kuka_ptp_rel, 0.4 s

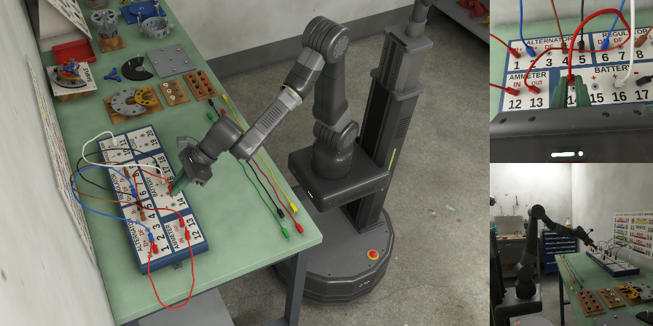R joints -19 23 90 -33 26 45, 662 96 107, 72 -1 -70, -1 -100 0, 11. Torso joints 275. Base. Camera 826 958 1146, -27 -62 -74, -91 42 -1

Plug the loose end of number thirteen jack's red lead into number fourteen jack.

PTP_REL {A1 0.61, A2 1.75, A3 2.94, A4 -5.92, A5 -4.07, A6 6.13}
GRIP(0.0)
